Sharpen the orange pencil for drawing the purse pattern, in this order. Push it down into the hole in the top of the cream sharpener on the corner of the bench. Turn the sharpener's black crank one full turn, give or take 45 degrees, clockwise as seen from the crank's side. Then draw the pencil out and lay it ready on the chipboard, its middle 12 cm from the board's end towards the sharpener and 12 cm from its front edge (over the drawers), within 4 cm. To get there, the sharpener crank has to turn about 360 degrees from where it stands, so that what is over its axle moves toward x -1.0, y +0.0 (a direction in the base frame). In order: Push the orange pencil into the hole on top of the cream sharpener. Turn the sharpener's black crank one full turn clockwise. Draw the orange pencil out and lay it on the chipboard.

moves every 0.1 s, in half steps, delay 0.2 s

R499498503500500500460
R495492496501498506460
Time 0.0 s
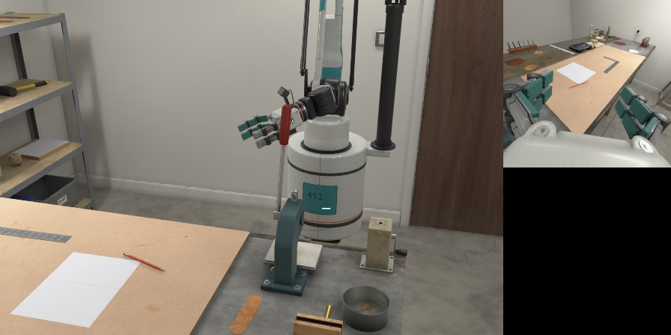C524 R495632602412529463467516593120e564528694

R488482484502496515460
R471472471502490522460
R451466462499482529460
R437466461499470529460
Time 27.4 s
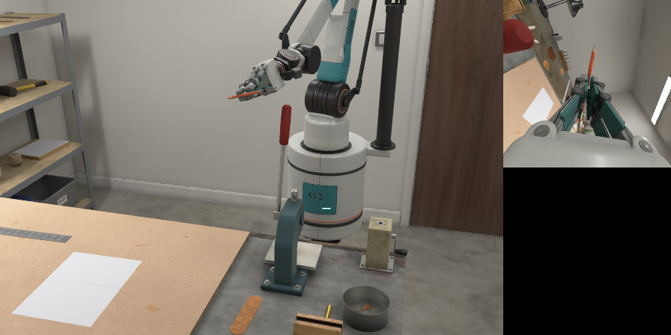C524 R496593582457508410460409512006e584533724

R451590527513502455500
R443608525516508449500
R441612519519512449500
R443612511520516451500
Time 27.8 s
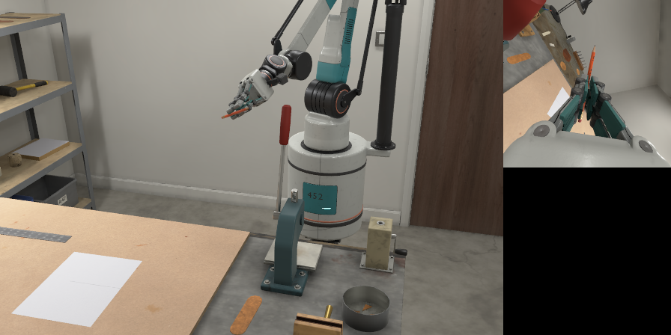C524 R486612587462526411434425506006e578529710

R446612504519522454500
R449610496520526455500
R450610490520528455500
R453610484520530455500
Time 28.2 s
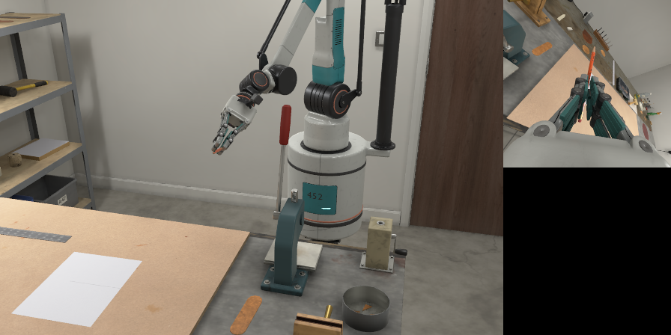C524 R474638587463551422413451510006e558528691

R457612484520532455500
R463614485521536457500
R468612486521536457500
R475604489520534460500
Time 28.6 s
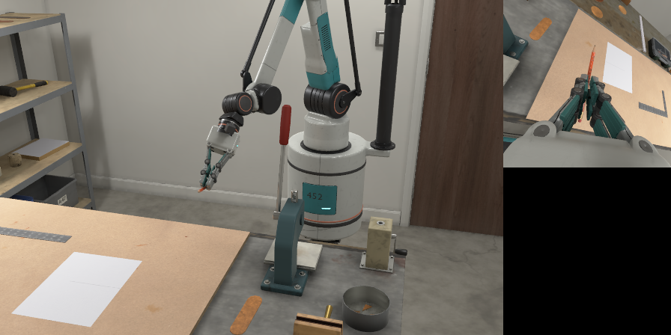C524 R465661583466571438406475524006e543532677

R483596494519532465500
R491584496517526474500
R496574498514520480500
R500560500509514488500
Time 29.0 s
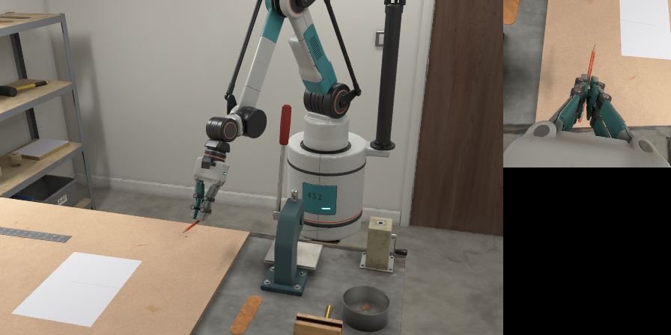C524 R459684581474587458411496545006e527543659

R501548502505508492500
R502534503
R503526501
R503512501
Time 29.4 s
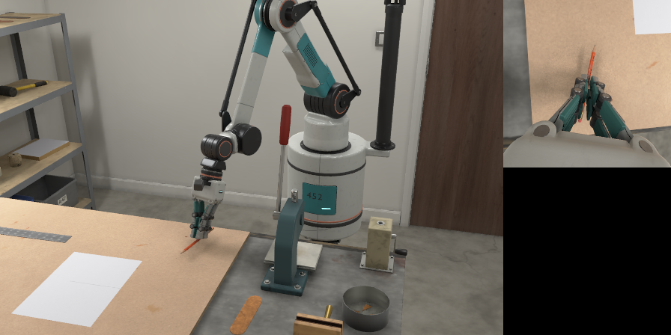C524 R459699580478591465415500553006e518553649

hold
hold
hold
hold
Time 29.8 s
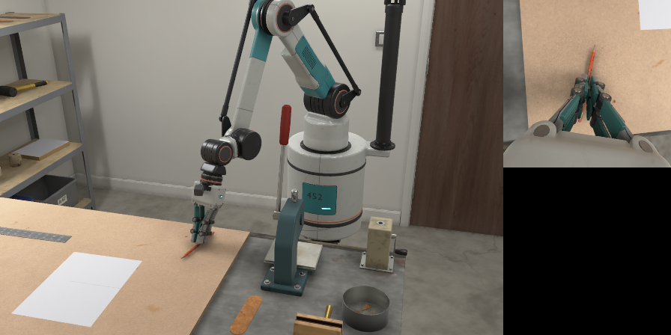C524 R459701580479591465415500553006e517554648

hold
R503498501
R505498501
hold
R503496501
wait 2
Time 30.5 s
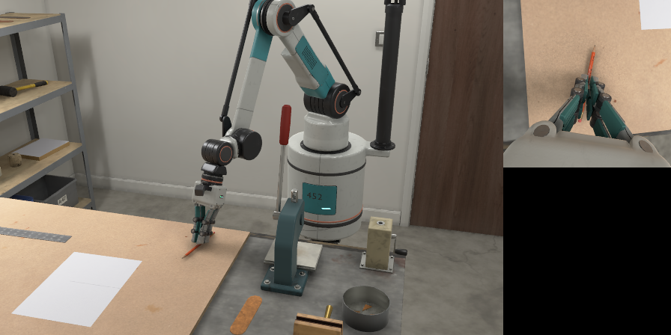C524 R459701580479591465415500553006e517554648

R503496501500500500540
R503496501500500500540
R501498502500500500540
R501498502500500500540
R501498502500500500528
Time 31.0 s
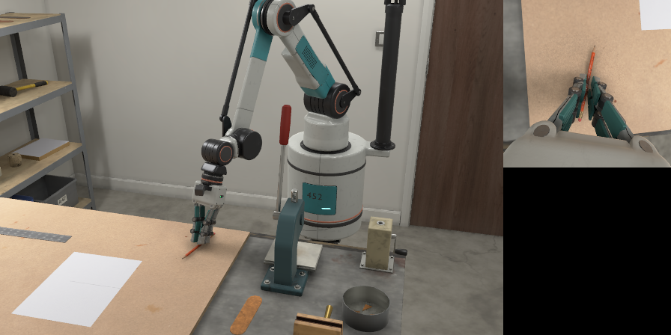C524 R459700580479591465415500553032e517554648

hold
hold
hold
R502484503
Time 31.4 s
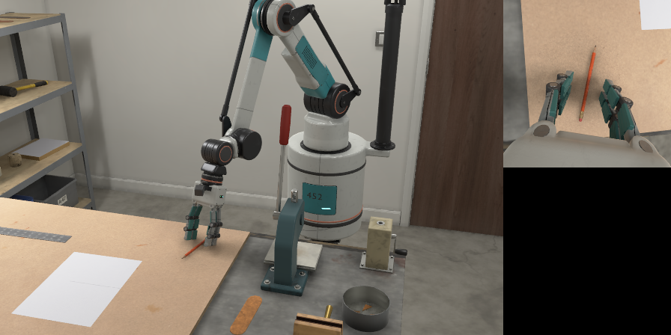C524 R459701580479591465415500553061e517554648

R503464505
R508442509
R510424513
R513420518
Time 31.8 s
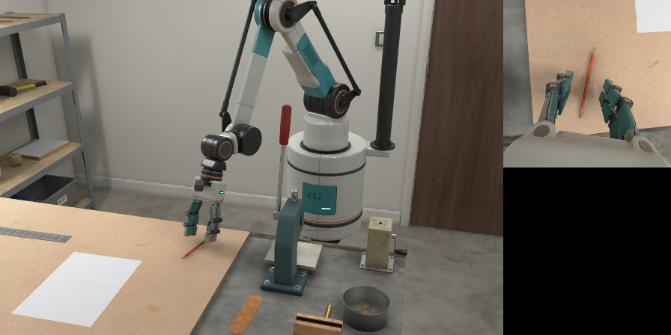C524 R460696581479591466415500553061e519552650

R515424521
R514434520
R510446517
R507462512
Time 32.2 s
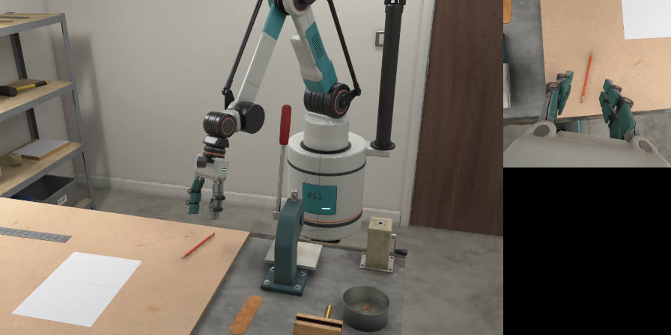C524 R463678585479592466415501553060e531539663

R504482507
hold
hold
hold
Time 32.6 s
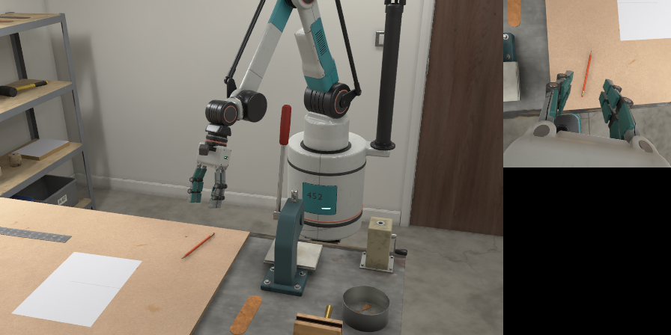C524 R464673587479591465415500553060e535537667

hold
hold
hold
hold
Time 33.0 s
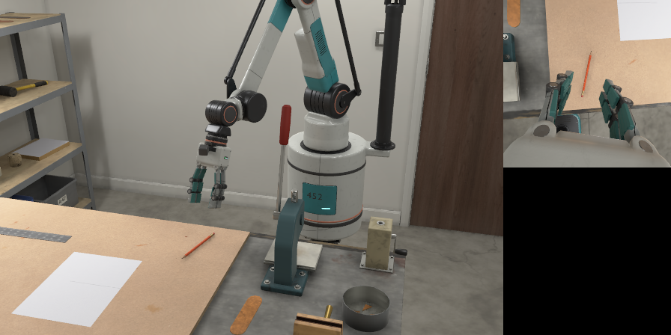C524 R463673587479591465415500553061e535537667

hold
hold
hold
hold
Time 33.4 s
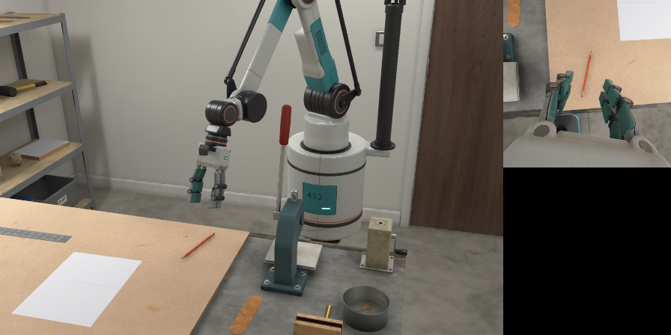C524 R463673587479591465415500553061e535537667

done
